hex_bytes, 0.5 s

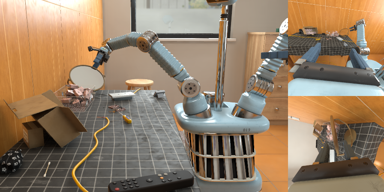R -279 179 1524, -25 45 -86, -37 77 51, 46. L 536 92 1158, -99 7 11, 11 10 99, 94. Camera 326, 0 23 97, 100 0 0

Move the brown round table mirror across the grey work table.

8297F096B7FF8018018C38008008027FF800800000
